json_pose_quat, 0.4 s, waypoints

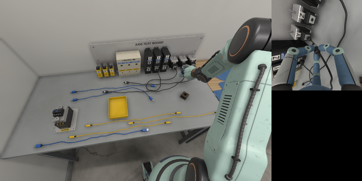R 593 -233 936, 72 -1 -69, -68 16 -71, 14, tips 0 -15 145, 13 6 145, -13 6 145. Base. Head -8 54. Camera 43 200 1542, 58 -8 -81, -14 -99 0
{"arm": {"position": [0.593, -0.233, 0.936], "rotation": [0.295, -0.595, 0.702, -0.258], "gripper": 0.014, "thumb": [0.000, -0.015, 0.145], "index": [0.013, 0.006, 0.145], "middle": [-0.013, 0.006, 0.145]}, "base": [0.000, 0.000, 0.000], "head": [-0.140, 0.940]}

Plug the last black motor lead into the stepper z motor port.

{"arm": {"position": [0.629, -0.299, 0.905], "rotation": [0.334, -0.634, 0.622, -0.315], "gripper": 0.001, "thumb": [0.000, -0.002, 0.138], "index": [-0.008, -0.003, 0.133], "middle": [0.008, -0.004, 0.132]}}
